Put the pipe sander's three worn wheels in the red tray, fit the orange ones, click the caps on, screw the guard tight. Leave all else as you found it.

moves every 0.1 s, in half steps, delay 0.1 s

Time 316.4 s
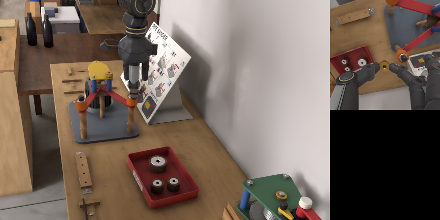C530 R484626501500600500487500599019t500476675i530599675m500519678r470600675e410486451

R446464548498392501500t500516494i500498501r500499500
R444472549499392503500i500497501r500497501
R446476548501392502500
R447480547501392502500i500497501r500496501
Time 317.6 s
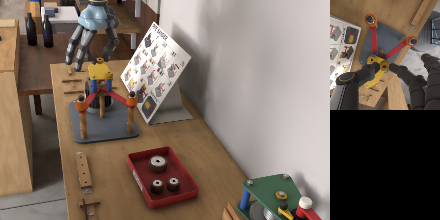C530 R453615528500600500427500432019t500476675i530594676m500519678r470594676e404482445

R488502511501478502500e496500505
R489502509501478502500e498500504
R488502511500476500500e506500501
R488504511500476500500t500514495m500476490e521504491
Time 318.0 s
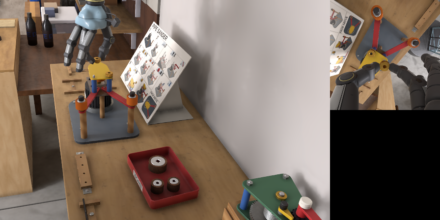C530 R450615530500600500439500421019t500476675i530594676m500519678r470594676e403482446

R488508511500476500500t500516494m500474488e537510483
R489522509501480502500e546516486
R490536507501484502500e546518493
R493530504500490500500e531512499
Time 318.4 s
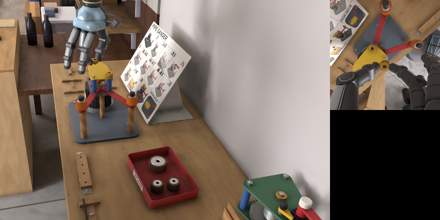C530 R448618532500600500452500412019t500476675i530594676m500519678r470594676e410484444

Rt500511496m500481492r500499501
Rt500509497m500484494
Rt500507498i500499500m500488495
R500502500t500507498
